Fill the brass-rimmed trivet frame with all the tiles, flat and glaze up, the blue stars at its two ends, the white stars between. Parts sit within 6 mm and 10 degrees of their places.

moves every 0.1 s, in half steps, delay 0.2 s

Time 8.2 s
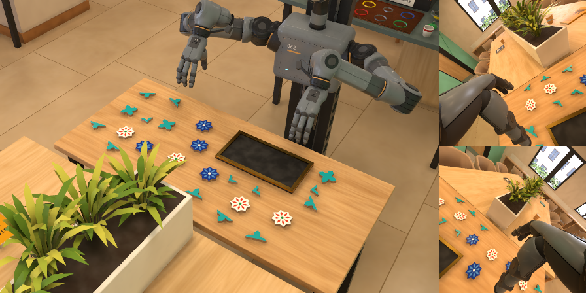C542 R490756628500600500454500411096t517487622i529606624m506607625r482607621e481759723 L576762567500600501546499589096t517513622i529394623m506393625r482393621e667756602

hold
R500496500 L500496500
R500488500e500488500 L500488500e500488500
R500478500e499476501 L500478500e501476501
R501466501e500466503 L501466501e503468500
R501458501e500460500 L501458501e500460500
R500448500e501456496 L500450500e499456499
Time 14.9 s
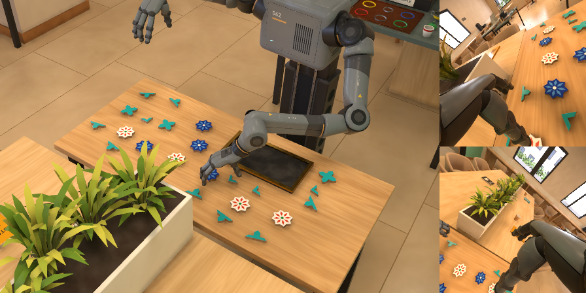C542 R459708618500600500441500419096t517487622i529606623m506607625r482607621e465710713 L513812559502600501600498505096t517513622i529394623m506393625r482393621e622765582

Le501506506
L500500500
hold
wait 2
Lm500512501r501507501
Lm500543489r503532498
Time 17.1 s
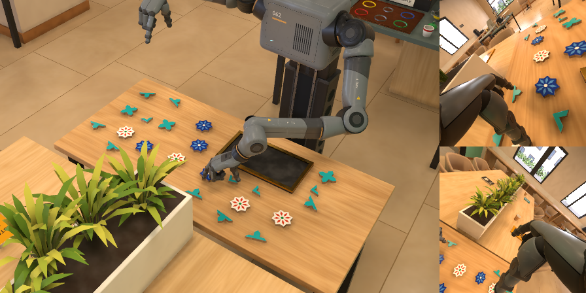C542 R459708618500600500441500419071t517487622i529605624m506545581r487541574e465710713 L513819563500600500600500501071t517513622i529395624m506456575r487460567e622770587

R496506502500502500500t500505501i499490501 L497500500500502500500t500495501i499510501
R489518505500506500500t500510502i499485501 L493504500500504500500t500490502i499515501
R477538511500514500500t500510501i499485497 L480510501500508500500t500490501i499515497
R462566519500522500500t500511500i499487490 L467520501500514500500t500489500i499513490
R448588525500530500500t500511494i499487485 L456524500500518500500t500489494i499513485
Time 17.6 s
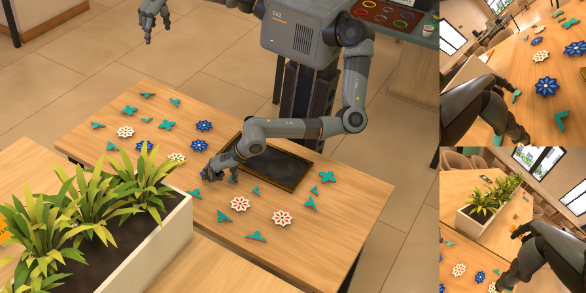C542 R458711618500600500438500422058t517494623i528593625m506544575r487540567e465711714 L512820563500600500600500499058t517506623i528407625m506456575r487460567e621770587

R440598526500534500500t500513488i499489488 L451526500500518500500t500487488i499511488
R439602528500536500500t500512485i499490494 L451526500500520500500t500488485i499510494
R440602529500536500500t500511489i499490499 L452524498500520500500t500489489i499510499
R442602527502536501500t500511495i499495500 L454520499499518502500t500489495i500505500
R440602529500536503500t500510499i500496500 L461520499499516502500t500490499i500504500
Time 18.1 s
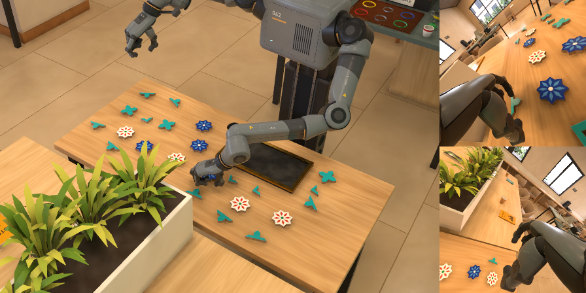C542 R443736625501600500417501444029t517513611i526573609m506544575r487540567e468715726 L500827563500600501598500481029t517487611i526427609m506456575r487460567e607766586

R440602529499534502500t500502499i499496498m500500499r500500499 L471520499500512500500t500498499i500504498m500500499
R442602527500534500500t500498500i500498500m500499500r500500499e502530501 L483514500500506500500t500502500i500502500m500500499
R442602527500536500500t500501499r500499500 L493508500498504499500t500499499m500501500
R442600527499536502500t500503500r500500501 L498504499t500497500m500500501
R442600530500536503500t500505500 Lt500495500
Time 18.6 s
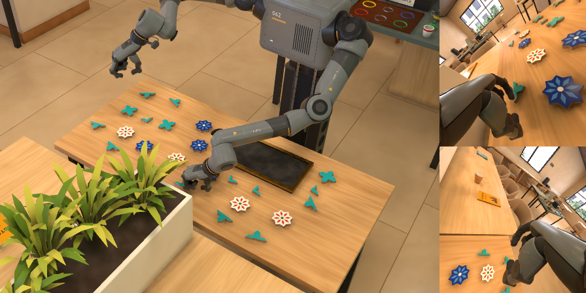C542 R426764633501600500403501474018t517520608i526567609m506544575r487540566e469722729 L491832563500600500595500470018t517480608i526433609m506456574r487460567e591761589

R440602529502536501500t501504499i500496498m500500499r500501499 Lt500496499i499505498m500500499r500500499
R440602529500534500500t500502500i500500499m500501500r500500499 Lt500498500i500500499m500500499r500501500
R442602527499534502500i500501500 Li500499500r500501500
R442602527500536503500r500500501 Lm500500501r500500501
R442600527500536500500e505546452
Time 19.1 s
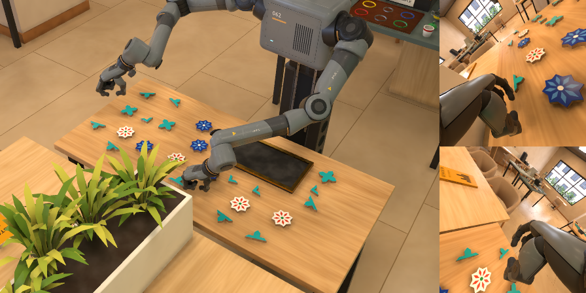C542 R409792641501600500400501508012t518526607i526565608m506544575r487540566e469736724 L491832563501600500595499469012t517474607i526435608m506456574r487460567e590760590

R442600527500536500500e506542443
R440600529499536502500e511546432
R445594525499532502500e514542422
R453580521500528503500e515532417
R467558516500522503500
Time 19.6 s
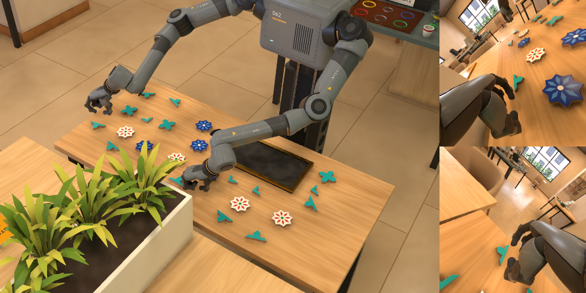C542 R393821649501600500409501541013t517526608i526567609m506544575r487540567e471749710 L491832563501600500595499469013t517474608i526433609m506456575r487460567e590760590

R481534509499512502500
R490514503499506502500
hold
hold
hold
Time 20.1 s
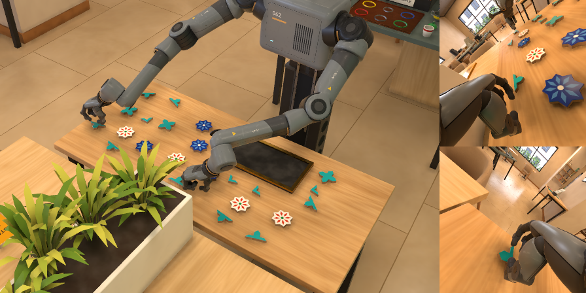C542 R386832651500600500415500553013t517526608i526567609m506544575r487540567e475755694 L491832563501600500595499469013t517474608i526433609m506456575r487460567e590760590

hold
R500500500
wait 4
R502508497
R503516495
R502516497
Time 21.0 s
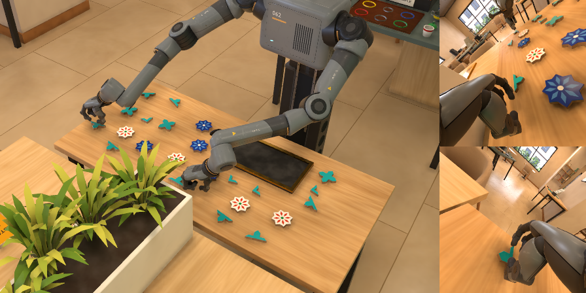C542 R386832651500600500415500553013t517526608i526567609m506544575r487540567e475755694 L491832563501600500595499469013t517474608i526433609m506456575r487460567e590760590

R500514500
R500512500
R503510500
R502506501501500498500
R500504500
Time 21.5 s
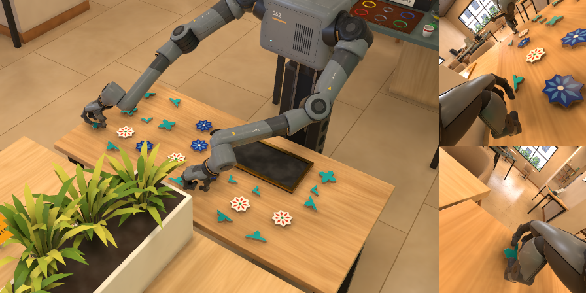C542 R386836651500600500415500553013t517526608i526567609m506544575r487540567e476756690 L491832563501600500595499469013t517474608i526433609m506456575r487460567e590760590

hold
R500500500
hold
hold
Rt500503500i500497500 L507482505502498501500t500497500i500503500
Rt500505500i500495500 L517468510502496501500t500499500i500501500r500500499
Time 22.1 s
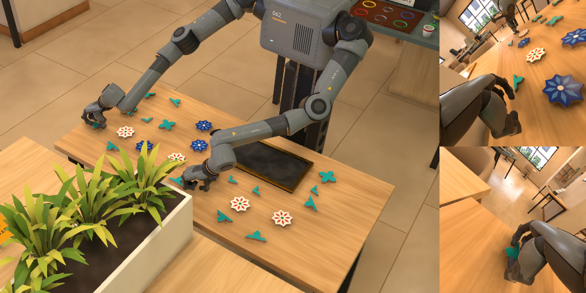C542 R387837651500600500415500553013t517526608i526567609m506544575r487540567e477756688 L491832563501600500595499469013t517474608i526433609m506456575r487460567e590760590

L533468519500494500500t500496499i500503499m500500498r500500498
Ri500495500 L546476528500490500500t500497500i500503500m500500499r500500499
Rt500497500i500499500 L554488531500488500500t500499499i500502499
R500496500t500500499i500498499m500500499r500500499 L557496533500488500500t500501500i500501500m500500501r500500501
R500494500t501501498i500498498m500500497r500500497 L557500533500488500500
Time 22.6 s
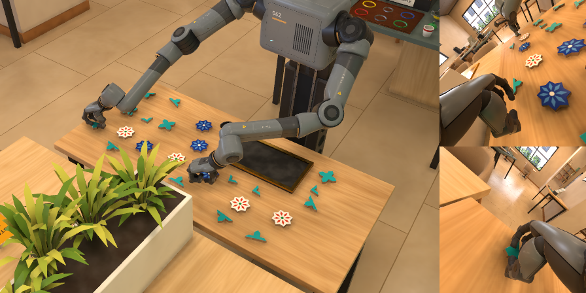C542 R387837651500600500415500553007t517530608i525563609m506544575r487540567e477756688 L498825566500600500597500474008t517471607i526436608m506456574r487460566e603765587

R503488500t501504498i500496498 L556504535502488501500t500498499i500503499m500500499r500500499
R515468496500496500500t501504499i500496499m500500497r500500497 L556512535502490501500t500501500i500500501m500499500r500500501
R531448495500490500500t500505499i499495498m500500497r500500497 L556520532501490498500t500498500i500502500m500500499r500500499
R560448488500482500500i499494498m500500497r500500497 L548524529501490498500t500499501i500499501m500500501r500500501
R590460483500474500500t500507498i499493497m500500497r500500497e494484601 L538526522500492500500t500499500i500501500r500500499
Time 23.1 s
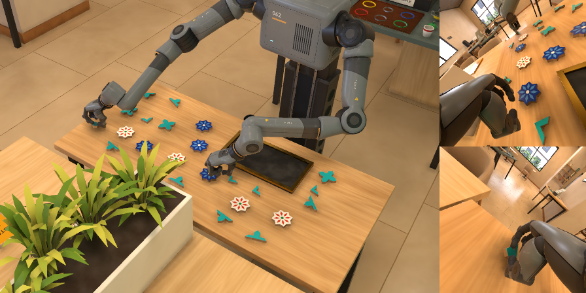C542 R388834650500600500415500552006t518529607i525561608m506544572r487541564e475756694 L513826575499600500599501485007t517470607i525439608m506456574r487460566e624773590

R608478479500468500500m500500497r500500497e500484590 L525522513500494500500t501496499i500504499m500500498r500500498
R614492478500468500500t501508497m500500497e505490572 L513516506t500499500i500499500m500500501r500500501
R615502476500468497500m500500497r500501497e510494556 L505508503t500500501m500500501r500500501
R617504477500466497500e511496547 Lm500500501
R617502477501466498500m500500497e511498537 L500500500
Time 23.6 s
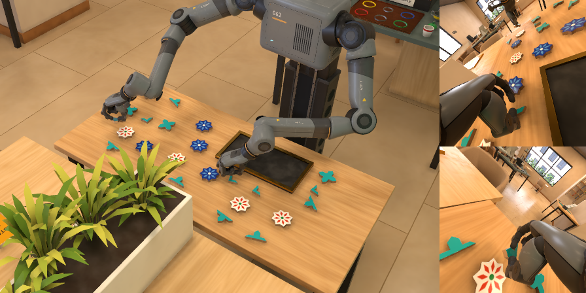C542 R412825646499600500405499530006t517529608i525560609m506544567r487541559e474752718 L522832581499600500600501492003t518468607i525440608m506456574r487460565e633777595

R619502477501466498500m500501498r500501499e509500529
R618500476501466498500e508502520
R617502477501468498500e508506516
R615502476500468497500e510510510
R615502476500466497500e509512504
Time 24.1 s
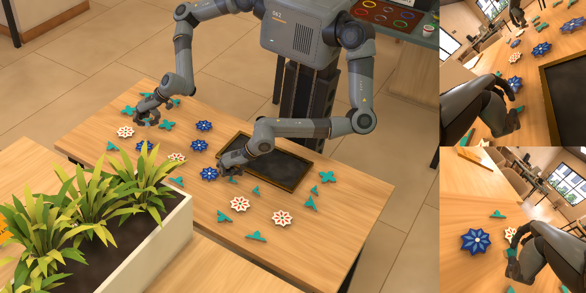C542 R444825640499600500400499499007t517529608i525560609m506545564r487542557e477752728 L523832581500600500600500492006t517469608i525437609m506456575r487460567e633777595

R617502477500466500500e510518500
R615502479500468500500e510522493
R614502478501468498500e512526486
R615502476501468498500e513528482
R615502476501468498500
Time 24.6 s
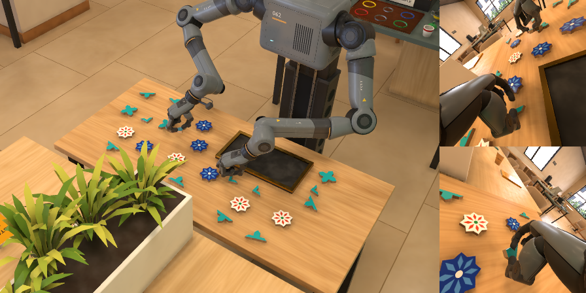C542 R476825634499600500405499468007t517529608i525560609m506545564r486542557e480756728 L523832581500600500600500492006t517469608i525437609m506456575r487460567e633777595

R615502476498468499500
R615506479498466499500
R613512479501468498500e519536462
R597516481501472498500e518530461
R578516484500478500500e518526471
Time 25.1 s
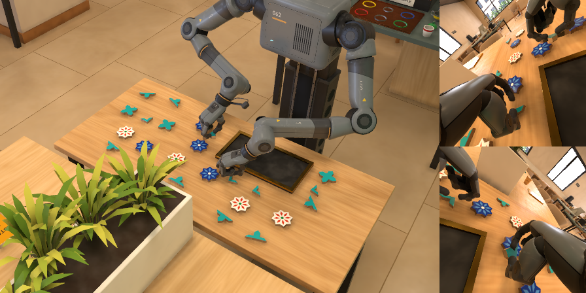C542 R508825628500600500420500440007t517529608i525560609m506545564r486542557e485766722 L523832581500600500600500492006t517469608i525437609m506456575r487460567e633777595

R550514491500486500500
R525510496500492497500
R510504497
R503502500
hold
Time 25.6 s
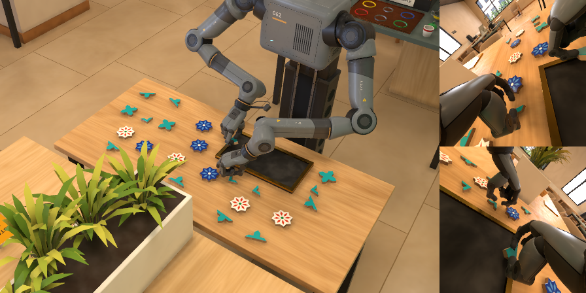C542 R526829624500600500432500427007t517529608i525560609m506545564r486542557e489772715 L523832581500600500600500492006t517469608i525437609m506456575r487460567e633777595

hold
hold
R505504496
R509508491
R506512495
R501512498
